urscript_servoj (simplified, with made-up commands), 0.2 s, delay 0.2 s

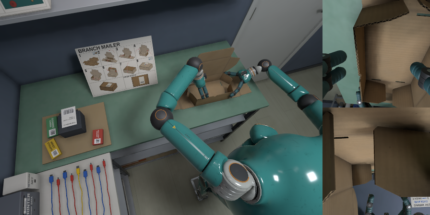R joints 50 40 -30 73 108 -73 -161, 525 -95 53, -1 86 -51, -100 0 1, 126, tips 0 -91 135, 12 76 146, -12 79 143. L joints 81 51 -61 87 101 -82 -129, 497 100 121, -7 -34 -94, 100 -3 -6, 80, tips 0 52 146, 12 -44 146, -12 -46 147. Torso joints 485. Base. Camera 41 486 959, 44 -14 -89, -28 -96 1
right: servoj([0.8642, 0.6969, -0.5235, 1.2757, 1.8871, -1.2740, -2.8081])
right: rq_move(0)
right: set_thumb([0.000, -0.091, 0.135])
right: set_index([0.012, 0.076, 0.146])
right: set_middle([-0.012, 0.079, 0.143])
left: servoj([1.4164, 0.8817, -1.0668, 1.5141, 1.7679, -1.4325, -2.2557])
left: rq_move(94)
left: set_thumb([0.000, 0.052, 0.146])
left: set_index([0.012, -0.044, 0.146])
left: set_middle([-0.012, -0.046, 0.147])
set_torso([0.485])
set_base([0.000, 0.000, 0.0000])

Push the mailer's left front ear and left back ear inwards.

right: servoj([0.8602, 0.6971, -0.5245, 1.2790, 1.8819, -1.2678, -2.8097])
right: rq_move(1)
right: set_thumb([0.000, -0.077, 0.143])
right: set_index([0.012, 0.055, 0.152])
right: set_middle([-0.012, 0.074, 0.145])
left: servoj([1.3101, 0.9814, -0.9965, 1.4354, 1.7936, -1.3978, -2.4848])
left: rq_move(154)
left: set_thumb([0.000, 0.039, 0.146])
left: set_index([0.012, -0.025, 0.146])
left: set_middle([-0.012, -0.027, 0.147])
